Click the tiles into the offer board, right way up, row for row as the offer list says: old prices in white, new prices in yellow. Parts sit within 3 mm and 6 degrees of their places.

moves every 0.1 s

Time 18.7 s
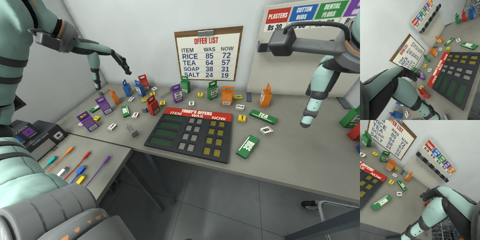C543 R549544300500600500562500578081t513490603i518589604m503590605e586497227 L443538343500600500438500422081t513510603i518411604m503410605e380542297 E539533

R500499498 L500498498
R500494498e497495499 L500494498
R499485497501500500500e493483495 L499486497501500500500e497486496
R498478496e490473492 L498478496e495476494
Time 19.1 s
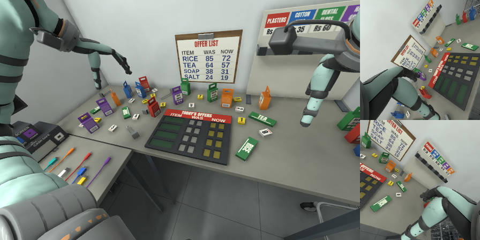C542 R550544301500600500562500578081t513490603i518589604m503590605e585498226 L444538344500600501438501422081t513510603i518411604m503410605e381543298 E539533

R499476496e489471493 L498475496e496472495
R501479498e491475496 L500478497e498474497
R502486501e494481498 L502485500e499480499
R503495502e496490501 L503494502499500500500
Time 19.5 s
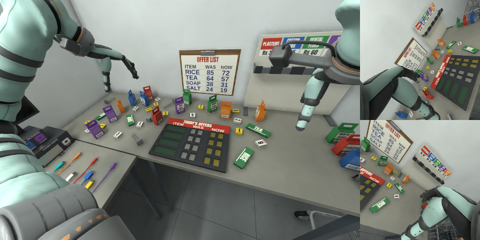C540 R554547307500600501563500578081t513490603i518589604m503590605e586497228 L448541349500600500437500422081t513510603i518411604m503410605e384543303 E539533

R502500501499500500500
L501499500
hold
R500497497501500500500 L500497497
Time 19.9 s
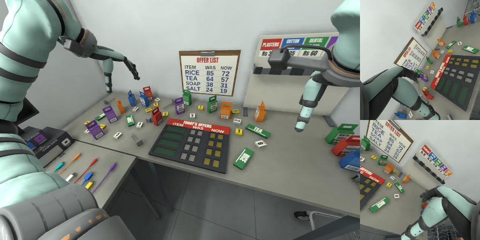C540 R555548307500600499563500578081t513490603i518589604m503590605e585496228 L449541349500600500437500422081t513510603i518411604m503410605e384542302 E539533

hold
B505501506
B517504517
B530507530
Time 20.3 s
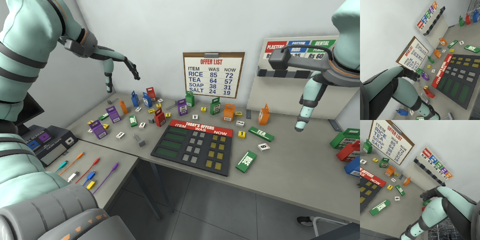C540 R555547307500600501563499578081t513490603i518589604m503590605e586497228 L449541350501600501437501422081t513510603i518411604m503410605e386543305 E539533

B541509541
B549512550
R502500503 B555514556
B556514557
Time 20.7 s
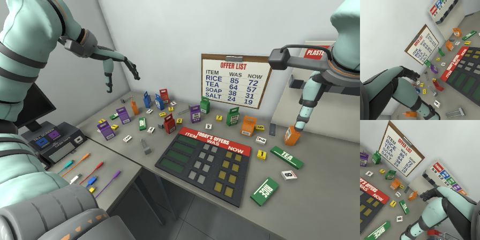C540 R555548307500600500563500578081t513490603i518589604m503590605e583496223 L449541350500600500437500422081t513510603i518411604m503410605e384542301 E539533

B553513555
B548512550
B539510541
B528507529
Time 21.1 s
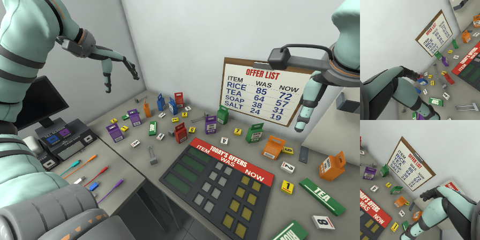C540 R554548306500600499563501578081t513490603i518589604m503590605e584496224 L448541349500600499437500422081t513510603i518411604m503410605e383543300 E539533

B515503515
hold
hold
hold
